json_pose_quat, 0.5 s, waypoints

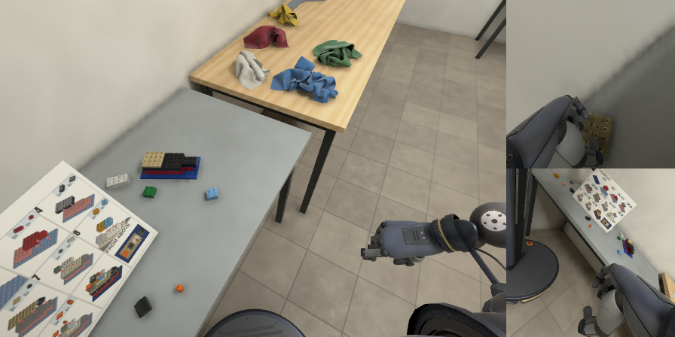R 244 -320 113, 0 0 -100, 27 96 0, 22, tips 17 21 106, 17 72 107, 6 43 74, -10 40 66, -21 39 59. L 234 764 16, 0 0 -100, -65 -76 0, 23, tips 17 -21 106, 17 -73 107, 6 -44 74, -10 -40 66, -21 -39 60. Base. Camera 124 -10 666, 60 -8 -79, -13 -99 0
{"right": {"position": [0.244, -0.320, 0.113], "rotation": [0.003, 0.137, 0.991, -0.002], "gripper": 0.022, "thumb": [0.017, 0.021, 0.106], "index": [0.017, 0.072, 0.107], "middle": [0.006, 0.043, 0.074], "ring": [-0.010, 0.040, 0.066], "little": [-0.021, 0.039, 0.059]}, "left": {"position": [0.234, 0.764, 0.016], "rotation": [0.002, -0.938, 0.346, 0.002], "gripper": 0.023, "thumb": [0.017, -0.021, 0.106], "index": [0.017, -0.073, 0.107], "middle": [0.006, -0.044, 0.074], "ring": [-0.010, -0.040, 0.066], "little": [-0.021, -0.039, 0.060]}, "base": [0.000, 0.000, 0.000]}

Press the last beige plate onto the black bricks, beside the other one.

{"right": {"gripper": 0.023, "thumb": [0.017, 0.020, 0.106], "middle": [0.006, 0.044, 0.074]}, "left": {"position": [0.234, 0.764, 0.003], "rotation": [-0.002, -0.940, 0.342, 0.001], "index": [0.016, -0.073, 0.107], "ring": [-0.010, -0.040, 0.065], "little": [-0.021, -0.039, 0.059]}}
